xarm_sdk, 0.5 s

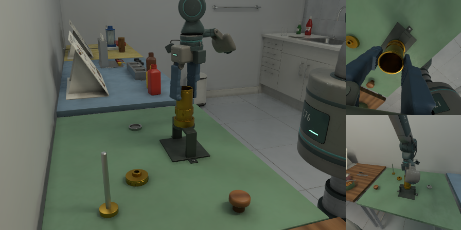R 525 -61 179, -1 -1 -100, -80 -59 2, 50. Base. Camera 639 797 443, -7 -93 -36, -100 7 0
arm.set_servo_cartesian([524.9, -61.4, 178.7, 179.0, -0.1, -53.6])
arm.set_gripper_position(471)
base.move(0.0, 0.0, 0.0)

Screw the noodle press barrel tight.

arm.set_servo_cartesian([525.4, -33.5, 177.3, 178.8, -0.1, -121.7])
arm.set_gripper_position(360)
base.move(0.0, -0.1, 0.0)
